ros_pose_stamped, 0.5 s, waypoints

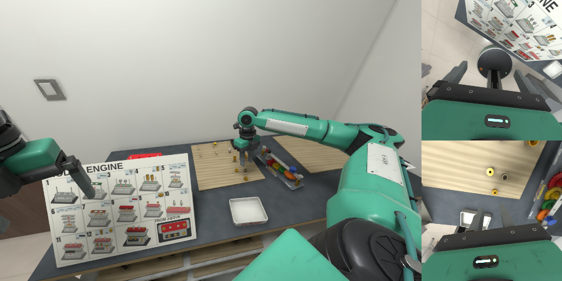R 454 -443 127, -16 1 -99, 0 -100 -1, 37. L 411 122 317, 0 0 -100, 0 -100 0, 110. Base. Head -32 33. Camera 130 -49 558, 71 -44 -55, -53 -85 0
right_pose: {position: {x: 0.4538, y: -0.4431, z: 0.1273}, orientation: {x: -0.997, y: 0.002, z: 0.078, w: 0.005}}
right_gripper: {position: 0.0370}
left_pose: {position: {x: 0.4113, y: 0.1223, z: 0.3172}, orientation: {x: -1.000, y: 0.000, z: 0.001, w: 0.001}}
left_gripper: {position: 0.1100}
base: {forward: 0.0000, left: 0.0000, turn_left: 0.000}
head: {pan: -0.560, tilt: 0.576}

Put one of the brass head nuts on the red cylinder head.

right_pose: {position: {x: 0.4475, y: -0.4599, z: 0.0816}, orientation: {x: -0.909, y: 0.293, z: 0.281, w: 0.098}}
left_pose: {position: {x: 0.4111, y: 0.1226, z: 0.3173}, orientation: {x: -1.000, y: 0.000, z: 0.000, w: 0.001}}
base: {forward: 0.0001, left: 0.0002, turn_left: 0.000}
